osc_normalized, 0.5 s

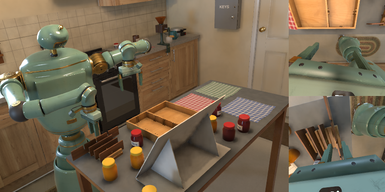R 469 45 98, -1 0 -100, -96 -27 0, 30. L 325 338 217, 0 0 -100, 0 -100 0, 110. Base. Camera 1498 -209 716, -81 43 -40, 50 86 -9

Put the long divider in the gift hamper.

[0.004, 0.000, -0.141, 0.010, -0.007, 0.000, 0.46, 0.000, 0.000, 0.000, 0.000, 0.000, 0.000, -1.00, 0.000, 0.000, 0.000]
